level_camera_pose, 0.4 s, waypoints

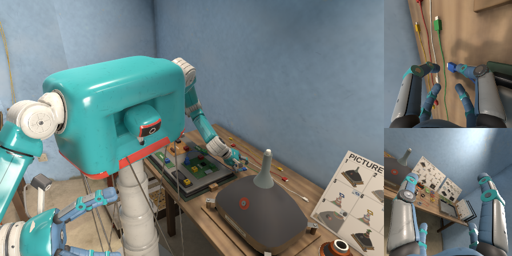R -134 346 304, 96 7 27, 27 -1 -96, 126, tips 0 -73 123, 72 0 123, 0 72 123, -72 0 123. L 240 762 1057, 63 70 34, -9 50 -86, 44, tips 0 29 123, 28 0 123, 0 -28 123, -29 0 123. Base. Camera 801, 0 47 88, 100 0 0
R467587326596507527527499404126t500500500i500500500m500500500r500500500 L560691514563570534491550414044t500500500i500500500m500500500r500500500 B500500500

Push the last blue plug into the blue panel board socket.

L566695517564570532488550415044i499500500m500501500
